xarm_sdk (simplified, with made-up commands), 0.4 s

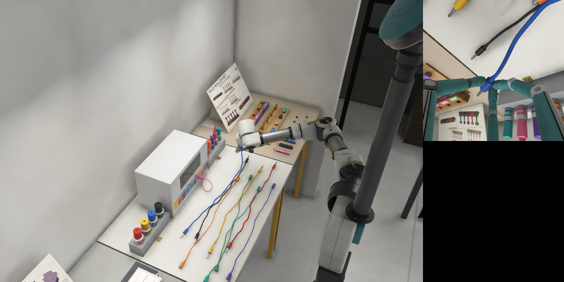R 647 -573 972, 28 -43 -86, 90 43 8, 6, tips 0 -20 197, 3 1 199, -4 1 199. Base. Camera -9 978 2341, 37 -69 -62, -88 -47 0
arm.set_servo_cartesian([647.4, -573.1, 971.6, 174.6, 30.7, 113.0])
arm.set_gripper_position(27)
arm.move_thumb(0.0, -20.4, 197.4)
arm.move_index(3.2, 1.3, 199.0)
arm.move_middle(-3.7, 0.8, 199.3)
base.move(0.0, 0.0, 0.0)

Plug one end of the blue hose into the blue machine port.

arm.set_servo_cartesian([608.2, -478.4, 1041.4, 176.2, 30.9, 129.7])
arm.set_gripper_position(202)
arm.move_thumb(0.0, 5.4, 188.5)
arm.move_index(-32.7, -18.8, 177.0)
arm.move_middle(33.3, -19.2, 176.3)
base.move(-0.2, -0.1, 0.0)
